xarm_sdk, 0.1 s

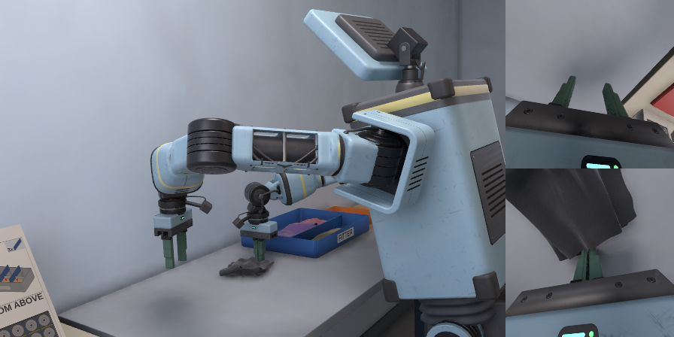R 550 -40 14, 0 0 -100, 100 7 0, 2. L 498 369 134, 0 0 -100, -28 96 0, 51. Base. Camera -451 1272 534, 60 -78 -14, -79 -60 -5
right.set_servo_cartesian([549.7, -39.7, 13.5, 179.8, -0.1, 93.9])
right.set_gripper_position(16)
left.set_servo_cartesian([498.3, 369.1, 133.9, 179.9, 0.3, -163.6])
left.set_gripper_position(395)
base.move(0.0, 0.0, 0.0)

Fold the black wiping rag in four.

right.set_servo_cartesian([549.0, -40.6, 9.5, 180.0, 0.1, 93.9])
right.set_gripper_position(14)
left.set_servo_cartesian([498.6, 369.0, 133.7, 179.9, 0.2, -163.6])
base.move(0.0, -0.1, 0.0)
